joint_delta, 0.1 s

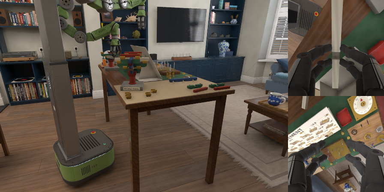R joints -18 74 17 22 120 147 97, 678 -4 1240, 0 0 -100, 75 67 0, 43, tips 18 -29 147, 18 30 147, -18 29 147, -18 -29 147. L joints -19 -23 63 72 121 147 -19, 430 76 992, 1 0 -100, 94 35 0, 13, tips 18 14 146, 18 -15 146, -18 -15 146, -18 15 146. Torso joints 834. Base. Camera -373 -1376 1158, 58 75 -33, 79 -62 -1

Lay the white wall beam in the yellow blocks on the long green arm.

R500500499500500500500501t500500500i500499500m500500500r500500500 L573521576431430581484487t500491497i500513495m500513495r500487495 B500500500
